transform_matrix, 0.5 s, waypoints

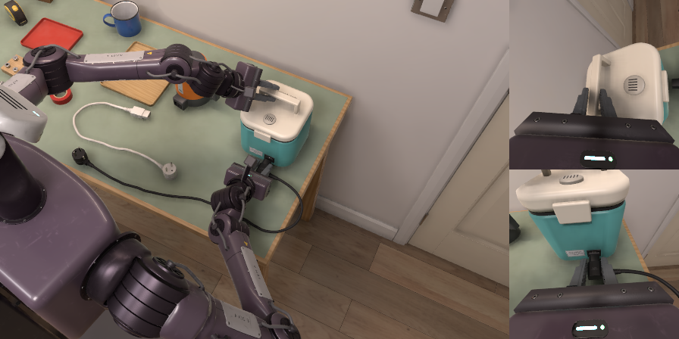R 562 -89 50, 85 14 -50, 17 -99 1, 26. L 687 -23 187, 69 -42 -59, -69 -12 -72, 21. Camera -28 -491 1230, 41 30 -86, 60 -80 1
right matrix: 0.493 0.172 0.853 0.562 0.097 -0.985 0.143 -0.089 0.865 0.012 -0.502 0.050; gripper: 0.026
left matrix: -0.233 -0.688 0.688 0.687 -0.897 -0.121 -0.425 -0.023 0.375 -0.716 -0.589 0.187; gripper: 0.021

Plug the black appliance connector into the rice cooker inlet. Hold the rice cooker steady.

right matrix: 0.493 0.173 0.853 0.576 0.097 -0.985 0.144 -0.087 0.865 0.012 -0.502 0.050; gripper: 0.000
left matrix: -0.229 -0.698 0.678 0.688 -0.898 -0.117 -0.423 -0.025 0.375 -0.706 -0.601 0.175; gripper: 0.001
